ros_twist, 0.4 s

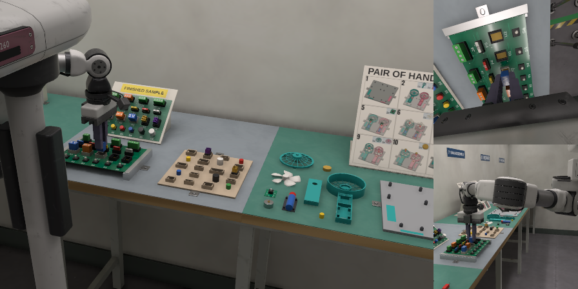R 662 18 865, -1 1 -100, -100 4 1, 15. Camera -449 -550 1427, 89 19 -41, 23 -97 5

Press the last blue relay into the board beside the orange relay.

twist: {linear: {x: 0.000, y: 0.003, z: -0.011}, angular: {x: 0.00, y: 0.00, z: 0.00}}
gripper: {position: 0.000}
